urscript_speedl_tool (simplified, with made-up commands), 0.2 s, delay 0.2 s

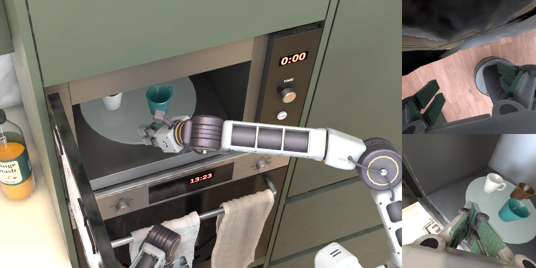R -75 1347 1072, -63 63 46, 60 2 80, 0. L -26 1815 898, 0 100 0, 93 0 37, 112. Camera 2807, 4 78 63, 100 -5 0

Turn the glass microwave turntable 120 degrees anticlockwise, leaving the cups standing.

right: speedl(in_tool([-0.003, -0.004, 0.014, 0.01, 0.04, 0.00]), a=5)
right: rq_move(255)
left: speedl(in_tool([0.000, 0.000, 0.000, 0.00, 0.00, 0.00]), a=5)
left: rq_move(0)
